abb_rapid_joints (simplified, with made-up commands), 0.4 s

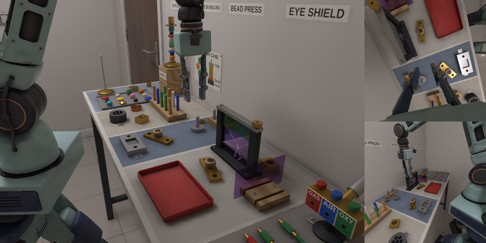R joints -9 17 25 98 -12 67 -71, 448 215 189, 5 -5 -100, -95 -32 -3, 37. Torso joints 344. Base. Camera 399 -592 461, 1 91 -41, 100 -2 -1
MoveAbsJ [-8.8,17.1,25.3,97.7,-12.2,66.6,-70.6], v10, fine, tool0;
g_MoveTo 37.0;
Set_torso [344.4];
Set_base [0.0,0.0,0.0];

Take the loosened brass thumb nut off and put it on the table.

MoveAbsJ [-26.8,23.2,17.6,91.2,-19.7,68.5,-12.5], v200, fine, tool0;
Set_base [-0.1,0.0,0.0];
